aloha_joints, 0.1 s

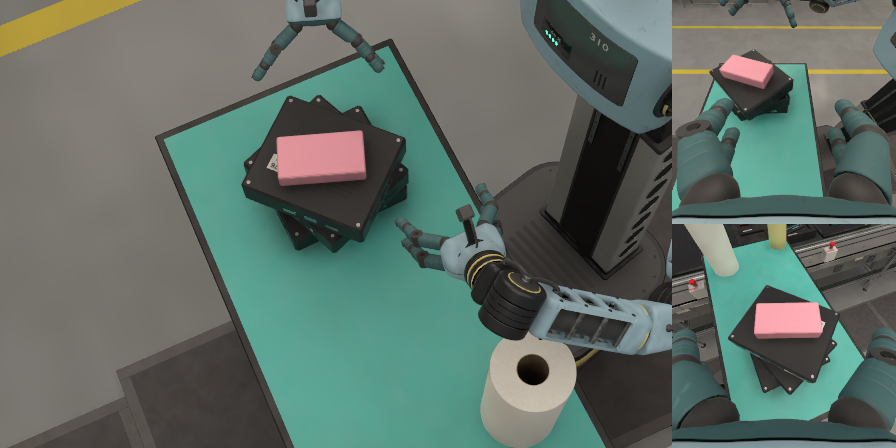R joints 14 60 13 128 -84 81 -105, 440 -225 260, 45 62 -64, 81 -58 0, 112, tips 19 -90 116, 19 91 116, -19 91 115, -19 -92 115. L joints 60 39 -34 95 -63 93 -140, 451 84 285, -22 -81 -54, -97 26 0, 106, tips 19 61 131, 19 -61 131, -19 -61 131, -19 61 131. Torso joints 880. Camera 871 527 1723, -19 -34 -92, -79 61 -7
[1.051, 0.681, -0.599, 1.661, -1.101, 1.623, -2.440, 0.95, 0.019, 0.061, 0.131, 0.019, -0.061, 0.131, -0.019, -0.061, 0.131, -0.019, 0.061, 0.131, 0.252, 1.048, 0.228, 2.238, -1.464, 1.420, -1.828, 1.00, 0.019, -0.090, 0.116, 0.019, 0.091, 0.116, -0.019, 0.091, 0.115, -0.019, -0.092, 0.115, 0.880]

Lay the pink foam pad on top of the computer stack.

done
